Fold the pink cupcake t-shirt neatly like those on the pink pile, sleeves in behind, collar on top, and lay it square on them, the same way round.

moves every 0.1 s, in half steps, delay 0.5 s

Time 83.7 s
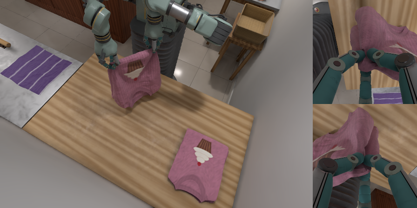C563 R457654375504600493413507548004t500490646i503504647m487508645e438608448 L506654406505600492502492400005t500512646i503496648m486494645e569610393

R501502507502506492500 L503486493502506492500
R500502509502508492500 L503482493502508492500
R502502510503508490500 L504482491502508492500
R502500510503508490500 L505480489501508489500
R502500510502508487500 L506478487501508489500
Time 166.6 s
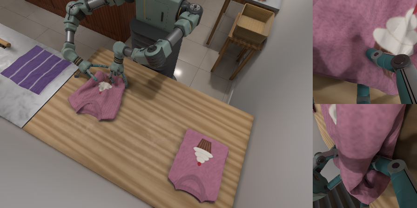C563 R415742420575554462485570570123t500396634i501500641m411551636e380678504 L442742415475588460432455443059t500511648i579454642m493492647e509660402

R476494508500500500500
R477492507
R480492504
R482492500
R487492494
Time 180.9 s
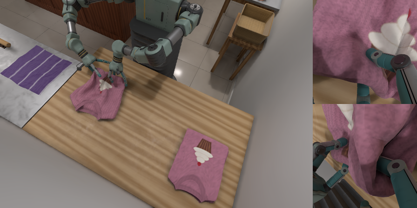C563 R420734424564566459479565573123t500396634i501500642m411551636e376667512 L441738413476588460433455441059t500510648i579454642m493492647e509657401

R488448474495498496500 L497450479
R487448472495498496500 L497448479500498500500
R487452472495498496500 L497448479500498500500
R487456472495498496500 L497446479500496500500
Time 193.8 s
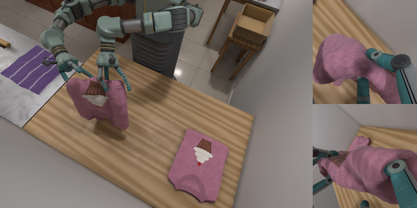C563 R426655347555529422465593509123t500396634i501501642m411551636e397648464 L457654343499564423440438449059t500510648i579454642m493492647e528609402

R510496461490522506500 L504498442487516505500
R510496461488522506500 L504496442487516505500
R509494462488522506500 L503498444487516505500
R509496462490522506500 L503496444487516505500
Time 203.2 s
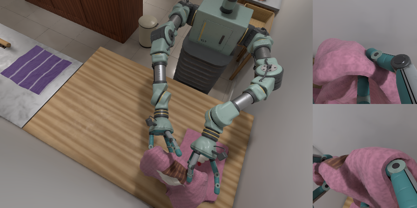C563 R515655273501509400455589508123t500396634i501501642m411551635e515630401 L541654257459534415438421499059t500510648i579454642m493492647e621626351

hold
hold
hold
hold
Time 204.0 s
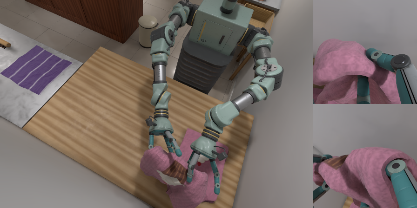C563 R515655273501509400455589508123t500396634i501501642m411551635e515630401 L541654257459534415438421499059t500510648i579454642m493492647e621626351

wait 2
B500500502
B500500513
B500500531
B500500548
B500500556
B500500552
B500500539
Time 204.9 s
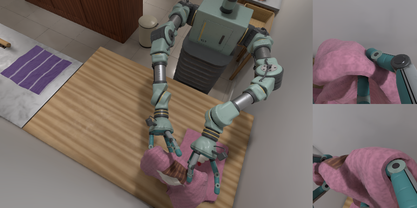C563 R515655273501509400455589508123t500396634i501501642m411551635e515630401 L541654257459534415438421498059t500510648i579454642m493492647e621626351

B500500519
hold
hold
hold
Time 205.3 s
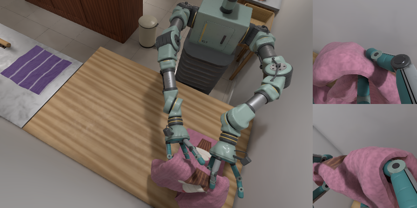C563 R537655264512509401455589503123t500396634i501501642m411551635e523630391 L565654251469534411439421491059t500510648i579454642m493492647e634626354

hold
R508496506
hold
hold
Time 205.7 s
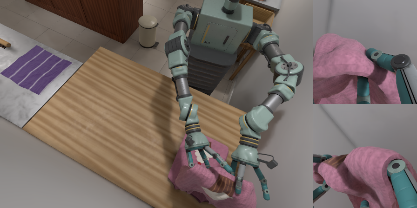C563 R552655260519509402454589499123t500396634i501501642m411551635e529630386 L580654249475534409440421487059t500510648i579454642m493491647e642626356

hold
hold
hold
R501498507
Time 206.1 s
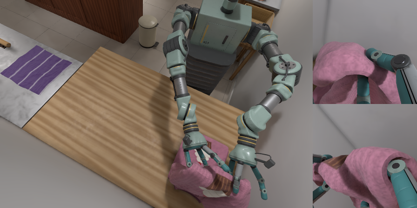C563 R552655260519509402455589500123t500396634i501501642m411551635e529630386 L580654249475534409440421487059t500510648i579454642m493492647e642626356

hold
hold
R501496507
hold
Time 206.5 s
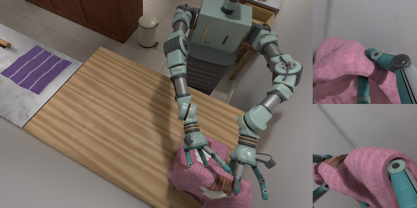C563 R552655260519509402455589500123t500396634i501501642m411551635e529630386 L580654249475534409440421487059t500510648i579454642m493492647e642626356

hold
hold
hold
hold
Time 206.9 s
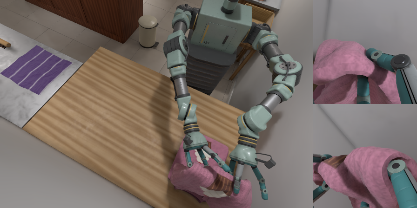C563 R552655260519509402455589499123t500396634i501501642m411551635e529630386 L580654249475534409440421487059t500510648i579454642m493492647e642626356

hold
hold
hold
hold
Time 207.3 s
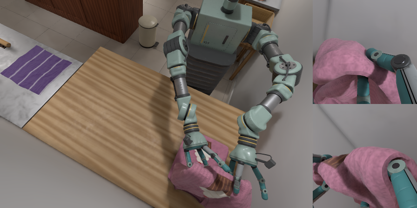C563 R551655260519509402455589500123t500396634i501501642m411551635e529630386 L580654249475534409440421487059t500510648i579454642m493492647e642626356

hold
hold
hold
hold
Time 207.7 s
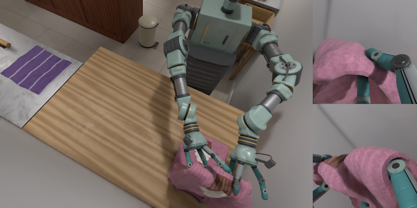C563 R551655260519509402455589500123t500396634i501501642m411551635e529630386 L580654249475534409440421487059t500510648i579454642m493492647e642626356

hold
hold
hold
hold
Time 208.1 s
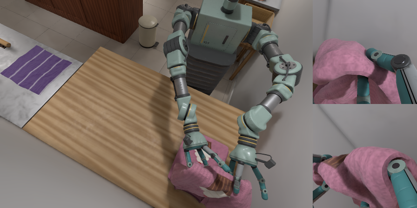C563 R551655260519509402455589500123t500396634i501501642m411551635e529630386 L580654249475534409440421487059t500510648i579454642m493492647e642626356

hold
hold
hold
hold
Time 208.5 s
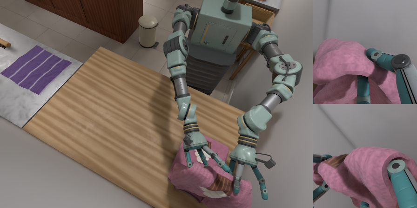C563 R552655260519509402455589500123t500396634i501501642m411551635e529630386 L580654249475534409440421487059t500510648i579454642m493492647e642626356

hold
hold
hold
hold
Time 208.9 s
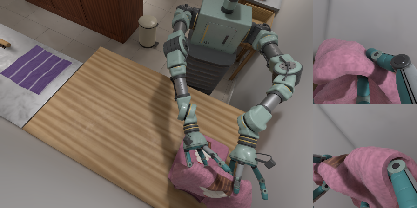C563 R552655260519509402455589500123t500396634i501501642m411551635e529630386 L580654249475534409440421487059t500510648i579454642m493492647e642626356

hold
hold
R518496537512500493500 L517500533513502495500
R532498567527500486500e499418526 L532502562529504490500
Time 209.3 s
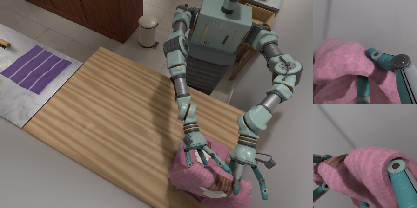C563 R552655260519509402455589500123t500396634i501501642m411551635e529630386 L580654249475534409440421487059t500510648i579454642m493492647e642626356

R546498593538502481500e499388539 L547502587541506484500
R548502599543502481500e503402539 L550502593544506483500
R534504572531500486500e506440525 L537504571533506487500
R517504539e506476512
R501504512508500497500e504500500
hold
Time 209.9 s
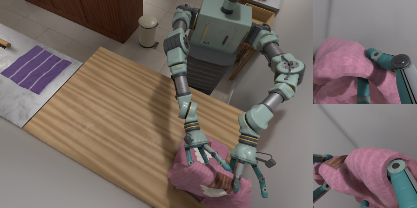C563 R554656265519516403459591507123t500396634i501501642m411551635e529619390 L583655253475542413437424481059t500510647i579454642m493491647e648620357

hold
hold
hold
R501494507
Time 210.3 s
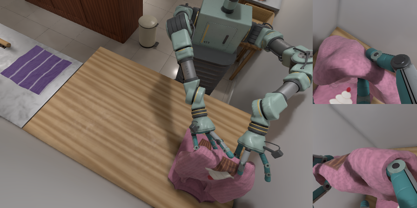C563 R560656276521530407465591521123t500396634i501501642m411551635e529610394 L588656264476558422432433471059t500510647i579454642m493491647e653615359

hold
hold
hold
hold
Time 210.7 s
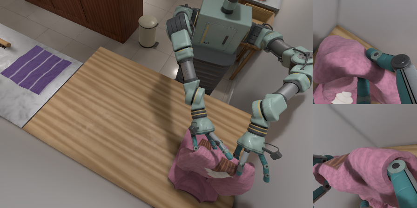C563 R559657276521531407465591523123t500396634i501501642m411551635e529609394 L588656264476558422432433471059t500510647i579454642m493491647e653615359

L499496506
hold
hold
hold
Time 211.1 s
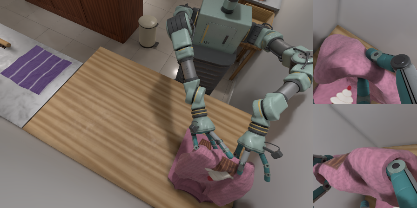C563 R560657276521531407465591523123t500396634i501501642m411551635e529610394 L588656264476558422432433471059t500510647i579454642m493491647e653615359

hold
hold
hold
hold
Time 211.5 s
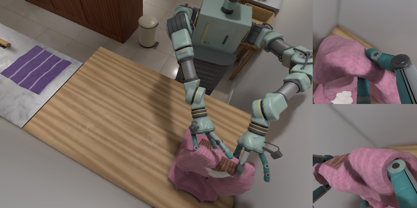C563 R560657276521531407465591523123t500396634i501501642m411551635e529609394 L588656264476558422432433471059t500510647i579454642m493491647e653615359

hold
hold
hold
hold
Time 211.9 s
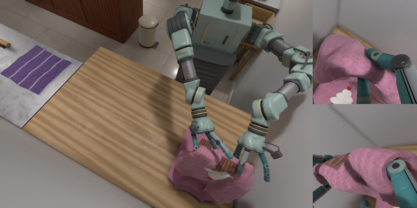C563 R560657276521531407465591523123t500396634i501501642m411551635e529609394 L588656264476558422432433471059t500510647i579454642m493491647e653615359

hold
hold
hold
hold
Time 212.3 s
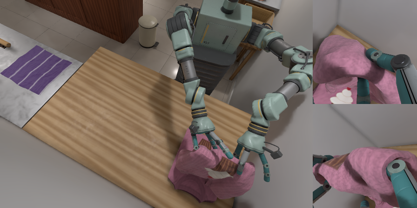C563 R560657276521531407465591523123t500396634i501501642m411551635e529609394 L588656264476558422432433471059t500510647i579454642m493491647e653615359

hold
hold
hold
hold
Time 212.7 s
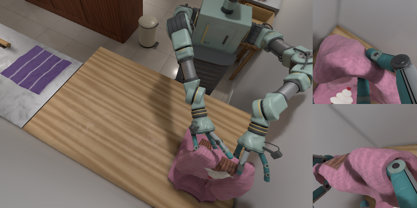C563 R560657276521531407465591523123t500396634i501501642m411551635e529609394 L588656264476558422432433471059t500510647i579454642m493491647e653615359

hold
hold
hold
hold
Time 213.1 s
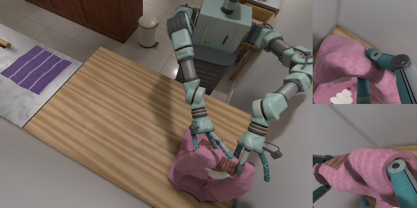C563 R560657276521531407465591523123t500396634i501501642m411551635e529609394 L588656264476558422432433471059t500510647i579454642m493491647e653615359

hold
hold
hold
R486504469486500506500e484564474 L485504471486500506500
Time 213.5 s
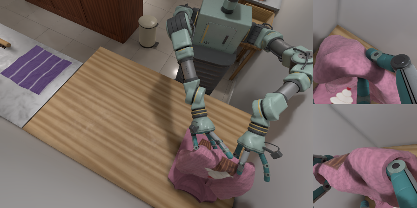C563 R560657276521531407465591523123t500396634i501501642m411551635e529609394 L588656264476558422432433471059t500510647i579454642m493491647e653615359

R471510435472500513500e473622456 L470512439472500513500
R458520413464500516500e475662446 L459522416464500516500
R454522411464500516500e492676452 L457526415465500517500
R460530427469500514500 L463532429469500514500
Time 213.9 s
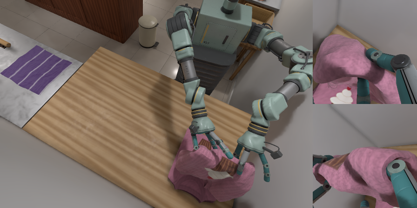C563 R560657276521531407465591523123t500396634i501501642m411551635e529609394 L588656264476558422432433471059t500510647i579454642m493491647e653615359

R470562457 L476562457477500511500
R482598487492502503500 L491596487488500506500
R496620518505500498500 L503616512503500499500
R514614540515496492500 L512614535514500494500
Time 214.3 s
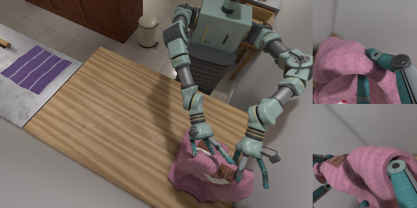C563 R557658268520521404461591512123t500396634i501501642m411551635e526622389 L585657256474548416435427478059t500510647i579454642m493491647e649621357

R528590567521494488500 L522594560521498488500
R534570590528494484500 L530574581528496484500e536480500
R538556605534492481500 L535558597531496482500e537460502
R535548603534492481500 L536546595530496483500e529454505
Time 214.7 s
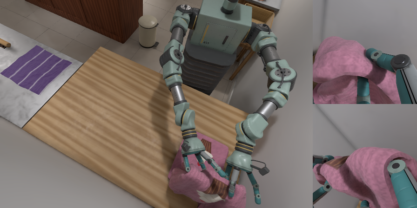C563 R551667257519510402455589501123t500396634i501501642m411551635e527647384 L580666246471535411440421489059t500510647i579454642m493491647e642635354

R522534575527494486500 L526532570522496486500e513472504
R511518541
hold
hold
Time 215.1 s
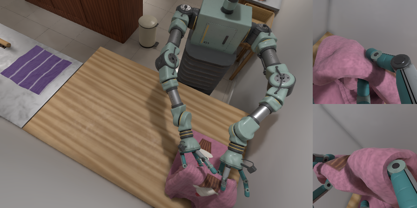C563 R554684264522519404460591509123t500396634i501501642m411551635e521649386 L582684252473544414437425481059t500510647i579454642m493491647e646639353

hold
hold
hold
hold
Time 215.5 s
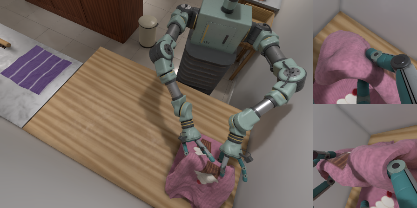C563 R559691278527531409467592521123t500396634i501501642m411551635e515641388 L587690265479557421432433470059t500510647i579454642m493491647e651632354

R498494504 L500496504
R496494503
L500496504
R498494504
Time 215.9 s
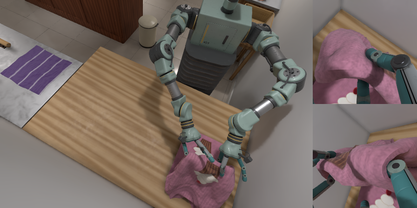C563 R559692278527532409467592522123t500396634i501501642m411551635e515640389 L587691265480558421431434469059t500510647i579454642m493491647e651632354

hold
hold
hold
hold
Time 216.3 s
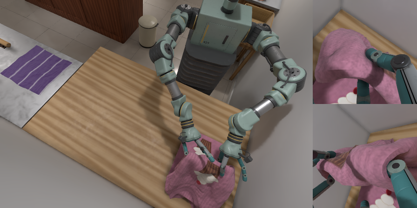C563 R559691278527532409467592522123t500396634i501501642m411551635e514640389 L587691265480558421431434469059t500510647i579454642m493491647e651632354

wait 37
L501496503
R502496501 L500496500 B499498501
R501496498 L502496496500502500500 B498496502
R501496494 L501496494 B496494503
R499496493498502499500 L499496493 B495492504
R501496489 L499496488500502500500 B494490505
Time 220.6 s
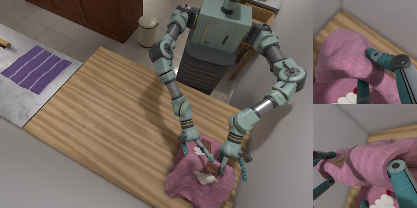C563 R558691278527532409467592522123t500396634i501501642m411551635e514640389 L587691265480558421431434469059t500510647i579454642m493491647e651632354

R503496488 L499496484 B493488506
R501498485500504500500 L498498481500504500500 B492487506
R502496483 L501498479 B492486507
R502496481500504500500 L501496479500504500500 B492486507
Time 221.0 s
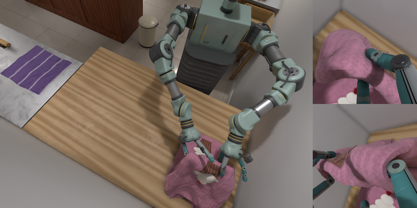C563 R558691278528532409467592522123t500396634i501501642m411551635e514640389 L587691265479558421431434469059t500510647i579454642m493491647e650632355

R505496480500504500500 L502496477500504500500 B492486507
R503498479500504500500 L502498477 B491486507
R503494479500504500500 L502496477498504499500 B492486507
R502494481500504500500 L501496479 B492486507
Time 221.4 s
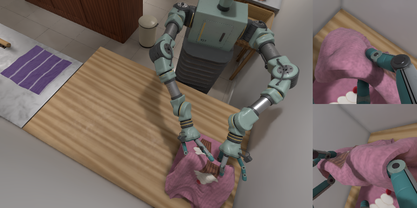C563 R558691278528532409467592522123t500396634i501501642m411551635e514642390 L587691265480558421431434469059t500510647i579454642m493491647e647634359

R502494483 L500496482497504501500 B493487506
R502498486500504500500 L502498483 B493489505
R502498487 L502496487 B494491505
R504496491 L503496490500502500500 B495492504
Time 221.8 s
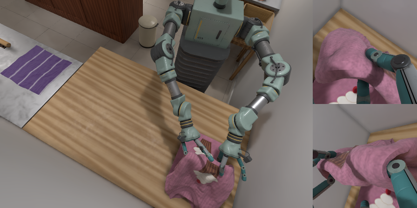C563 R558691278528532409467592522123t500396634i501501642m411551635e516643392 L587691265480559422431434469059t500510647i579454642m493491647e643637364

R503496495 L503496495 B497494503
R501496498 L501496498 B498496502
hold
hold
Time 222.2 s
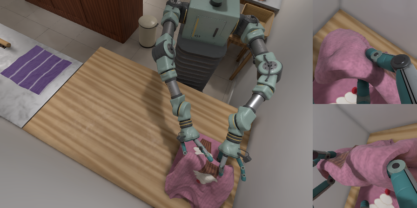C563 R557691278528532409467592522123t500396634i501501642m411551635e518645394 L586691265479558421431434469059t500510647i579454642m493491647e638640369

hold
hold
hold
hold
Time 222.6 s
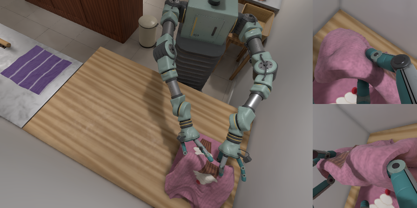C563 R557691278528532409467592522123t500396634i501501642m411551635e519646394 L586691265479558421431434469059t500510647i579454642m493491647e634642371

hold
hold
hold
R506502516504500497500 L507502519503500499500
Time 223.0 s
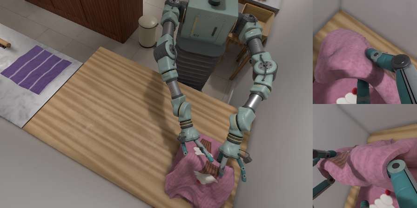C563 R558691278528532409467592522123t500396634i501501642m411551635e519646394 L586691264479558421431434469059t500510647i579454642m493491647e634643371

R514506527506498496500 L512506530507502499500
R519512538510498494500 L518512542511502496500
R521514544512498493500 L520514545513502495500
R521520548516498490500 L520520550513502495500
R520524550516496490500 L520524550515502496500
R519530552519496489500 L519530552516502494500
R519534553520494487500 L518532551516502494500
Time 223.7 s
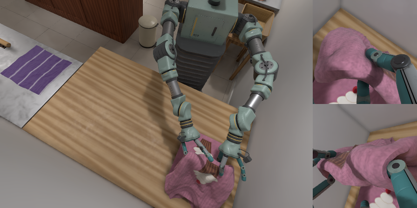C563 R558692279528533410468592524123t500396634i501501642m411551635e519645395 L587692266480559422431435468059t500510647i579454642m493491647e636642371

R517536553520494485500 L517538553516502494500
R517538553520494485500 L518538551516504494500
R517540553520494485500 L518540551518504495500
R517542553520494485500 L517540548518502495500
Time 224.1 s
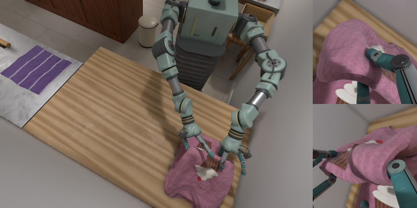C563 R562696287532539414473591531123t500396634i501501642m411551635e516641396 L590696273480566428429439464059t500510647i579454642m492491648e644638372

R515542552520496485500 L515542547518502495500
R514544549522496486500 L515542547518502495500
R515542547521496488500 L514542545518502495500
R515542543520496487500 L513542542516502494500
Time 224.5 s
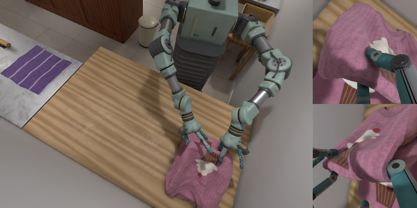C563 R565702294537545419478589539123t500396634i501501642m411551635e513640396 L593701280481572433427444460059t500510647i579454642m492491648e647637372

R514540540519498489500 L513540537516502494500
R511538537516498490500 L512538535513502495500
R510534534516498490500 L511534532512502497500
R509530531513498491500 L509530527510502498500
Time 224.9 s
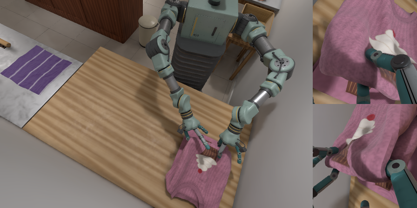C563 R568710302543551425483586549123t500396634i501500642m411551635e510642397 L596709287482579441425450456059t500510647i579454642m492491648e651638373

R507518521 L506518520
R505508513
L501500507501500498500
hold
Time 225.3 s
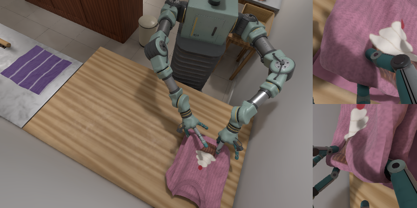C563 R571718309548556433488580559123t500396634i501500642m411551635e508645397 L598717294483584449423456453059t500510647i579454642m492491648e653640373

hold
L498496504
hold
hold
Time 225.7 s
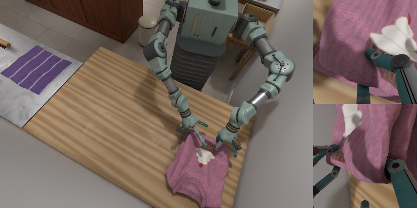C563 R572721312550558436490578562123t500396634i501500642m411551635e507646397 L599720297483586452423458452059t500510647i579454642m492491648e654641373

R497498501 L496496503
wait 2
R498498504
hold
L500498504
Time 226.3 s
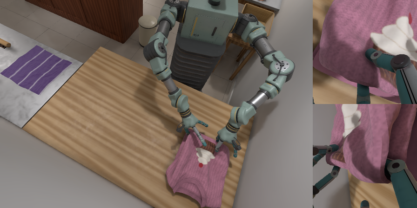C563 R572721312550558436490578562123t500396634i501500642m411551635e507647397 L599720297484586452423459452059t500510647i579454642m492491648e653641373

hold
hold
hold
hold
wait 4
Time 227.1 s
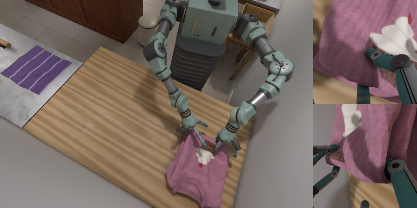C563 R572722312550558436490578562123t500396634i501500642m411551635e507647397 L599721296484586452423459452059t500510647i579454642m492491648e653641373

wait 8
R501504507503500499500 L500502509502500501500
R505510513506500496500 L502510514504500500500
R506520520508500493500 L506520520
R508526524510500494500 L508526524507500499500
R507530528511498492500 L508530526507502499500
R508532526510498494500 L508532526508502497500
R508534526508498493500 L508532526508500497500
R506534525508498493500 L508532524506500496500
R505528522 L507528521505500498500
